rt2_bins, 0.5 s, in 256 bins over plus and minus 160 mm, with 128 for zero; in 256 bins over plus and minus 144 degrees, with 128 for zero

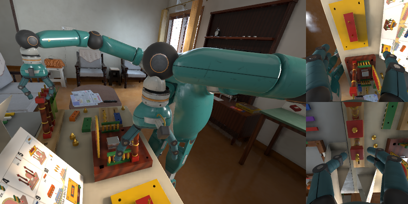R 605 -316 257, 0 0 -100, -94 35 0, 48, tips 0 -33 145, 12 32 147, -12 32 146. L 461 260 273, 1 0 -100, 86 -51 1, 126, tips 0 74 145, 12 -73 147, -12 -73 147. Base. Camera 673 456 539, -67 -63 -38, -72 69 12

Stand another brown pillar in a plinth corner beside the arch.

0 128 128 121 128 128 128 190 128 132 128 128 123 128 128 123 128 128 128 128 128 128 128 0 128 128 128 128 128 128 128 128 128 128 128 128
